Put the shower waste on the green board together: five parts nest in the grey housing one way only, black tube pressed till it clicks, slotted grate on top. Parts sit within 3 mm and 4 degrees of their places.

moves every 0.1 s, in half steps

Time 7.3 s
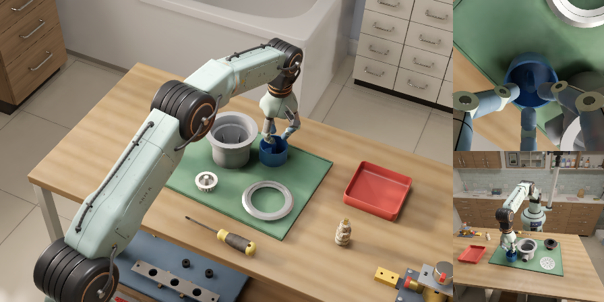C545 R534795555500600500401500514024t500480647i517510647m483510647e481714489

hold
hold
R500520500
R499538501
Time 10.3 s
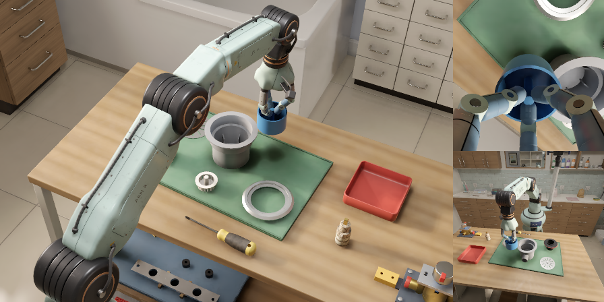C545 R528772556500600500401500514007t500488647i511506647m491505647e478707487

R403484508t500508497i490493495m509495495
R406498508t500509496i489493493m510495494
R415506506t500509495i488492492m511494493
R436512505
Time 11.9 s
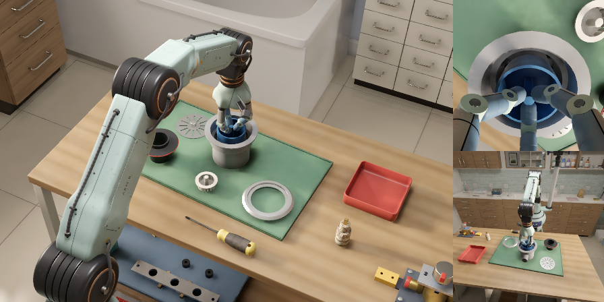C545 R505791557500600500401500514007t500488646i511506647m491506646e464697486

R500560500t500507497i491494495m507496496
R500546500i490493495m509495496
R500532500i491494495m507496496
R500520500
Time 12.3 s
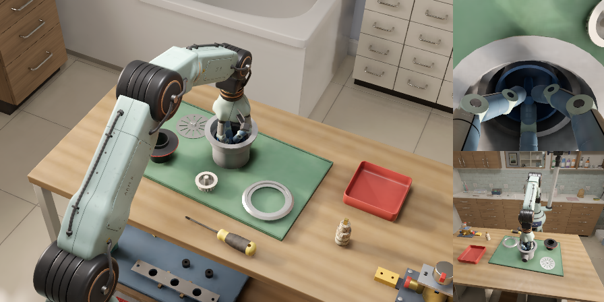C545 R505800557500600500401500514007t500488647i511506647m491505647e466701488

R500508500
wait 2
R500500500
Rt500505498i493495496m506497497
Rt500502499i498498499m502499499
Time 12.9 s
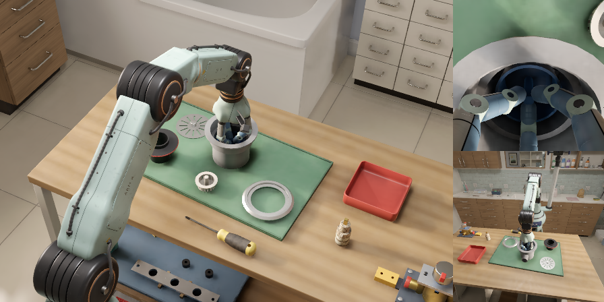C545 R505801557500600500401500514007t500488647i511506647m491505647e466701488

R500494500t500499500i501501500m499501500
R500476500t500497500i503502500m497502500
R497454500t500497500
R494432500m498501500
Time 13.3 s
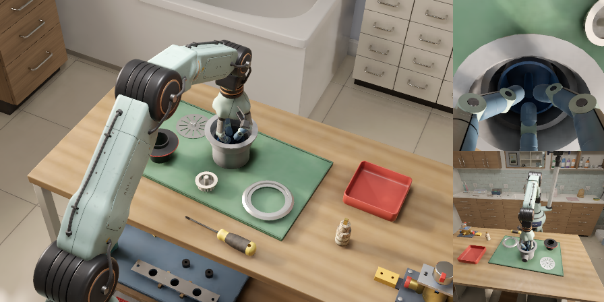C545 R505796557500600500401500514013t500485647i513508647m488507647e465699487

R483420499m498501500
R450440500
R418468500
R402488501i499500499
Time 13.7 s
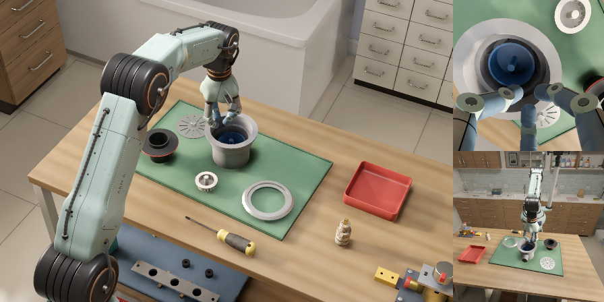C545 R495783557500600500401500514015t500484647i514508647m487508647e458691483

R401498502
R402506501
R402510501
R405512501
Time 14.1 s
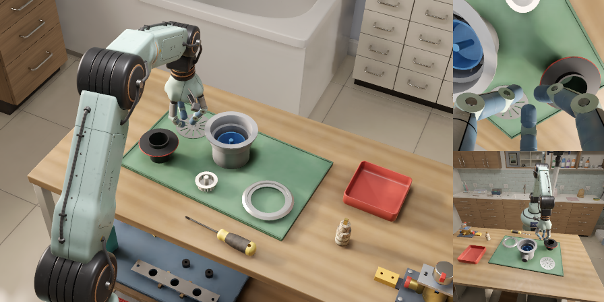C545 R473784557501600500401501514015t500484647i513508646m487508647e449686481

R411514501
R432514500
R453512500
R476506501
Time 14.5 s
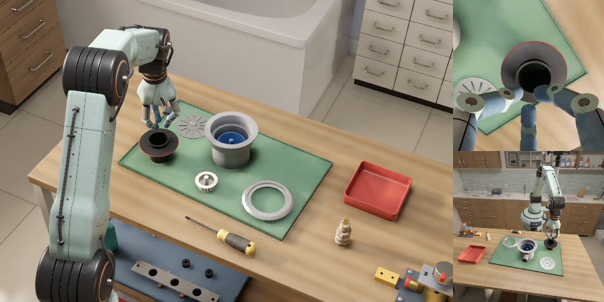C545 R458787557501600500401501514015t500484647i513508646m487508647e443685480

hold
R500500500
hold
R500502500t500495500i505503500m495503500
R501510499t500483500i515509500m485508500
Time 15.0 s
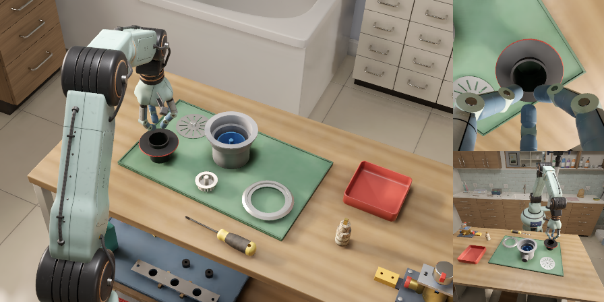C545 R457787557500600500401500514016t500483647i514508646m486508647e443685480

R502518496t500475499i523513500m478513500
R502526496
R501532499
R500534500t500496500
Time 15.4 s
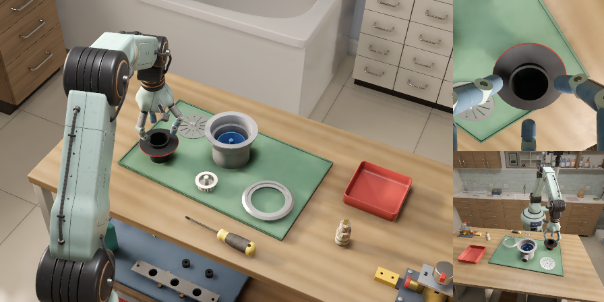C545 R457792557500600500401500514065t500459646i535520647m466520647e443686482

R500530500
R500524500m499500500
R500520500
R500514500
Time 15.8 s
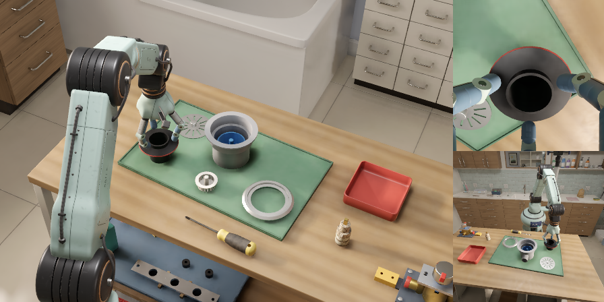C545 R457798557500600500401500514068t500458646i537521646m464521647e444688484

R500510500
R500506500
hold
hold
Rt500506500i495497500m505497500
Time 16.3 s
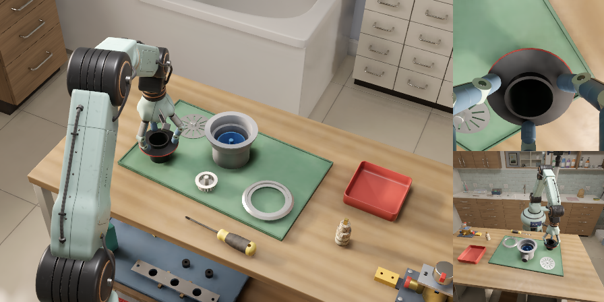C545 R457800557500600500401500514068t500458646i537521646m464521647e444689485

Rt500512500i490494500m511494500
Rt500512500i490494500
Rt500511500i490494500m510494500
Rt500502499i496498499m503498499
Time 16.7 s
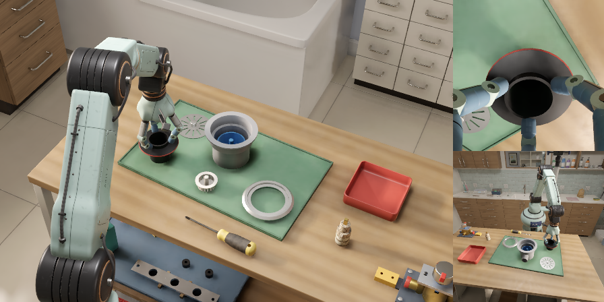C545 R457799557500600500401500514051t500467647i531518647m471517648e444689485

Rt500506497i490494496m509494496
Rt500512495i483490493m515491493
Rm516491493
R500496500
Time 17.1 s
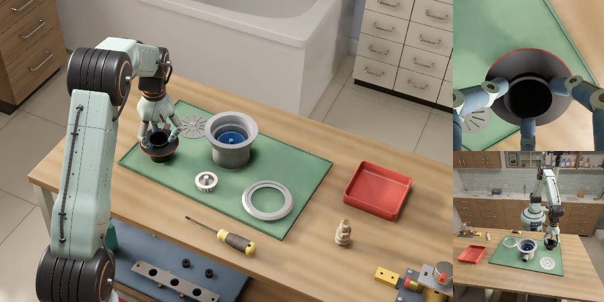C545 R457800557500600500401500514050t500467646i529517647m472515646e444689485

R500478500m515493494
R503454500
R513430499
R526416498
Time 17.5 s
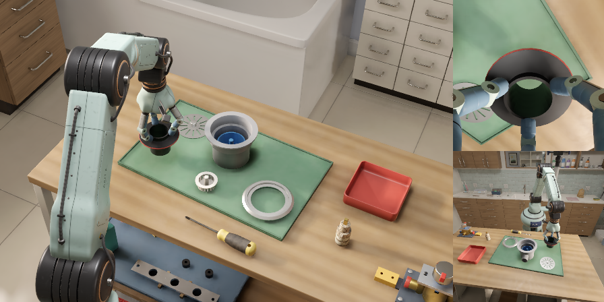C545 R458790557500600500401500514050t500467646i530517647m472516646e444686481

R548414499
R568420500
R585438500
R595452502
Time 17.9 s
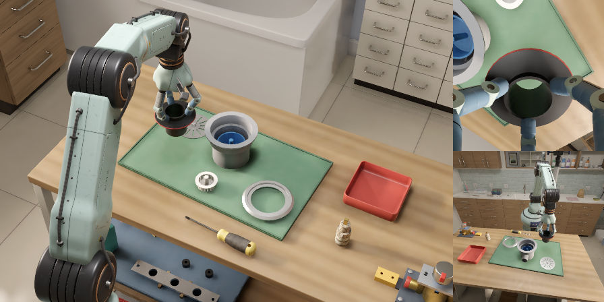C545 R472773557500600500401500514050t500467646i530517647m472516646e448683477

R602468501i485490494
R603482499
R602492501
R592502502
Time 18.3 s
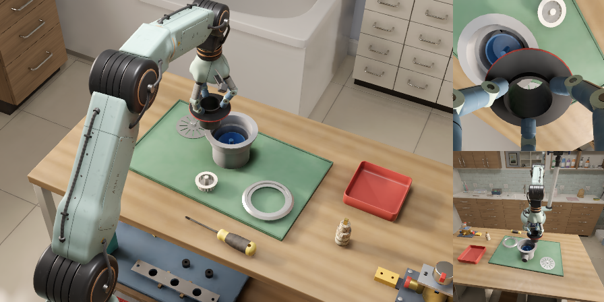C545 R494768557499600500401500514050t500467646i530517646m472516646e457688480

R568510502
R545514502
R521510499
hold
